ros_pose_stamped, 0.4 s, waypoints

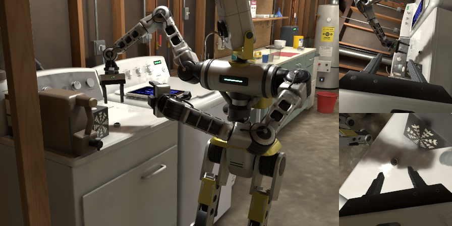R 163 -561 121, 12 16 -98, 82 -57 1, 65. L 316 -230 228, -57 -82 3, -2 -3 -100, 70. Camera 1408 569 547, -80 -53 -28, -55 83 0
right_pose: {position: {x: 0.1632, y: -0.5607, z: 0.1213}, orientation: {x: -0.882, y: -0.460, z: -0.093, w: 0.045}}
right_gripper: {position: 0.0651}
left_pose: {position: {x: 0.3163, y: -0.2301, z: 0.2282}, orientation: {x: -0.208, y: -0.664, z: 0.686, w: 0.215}}
left_gripper: {position: 0.0696}

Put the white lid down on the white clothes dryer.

right_pose: {position: {x: 0.1626, y: -0.5635, z: 0.1363}, orientation: {x: -0.882, y: -0.459, z: -0.094, w: 0.047}}
left_pose: {position: {x: 0.3163, y: -0.2302, z: 0.2281}, orientation: {x: -0.207, y: -0.664, z: 0.686, w: 0.215}}
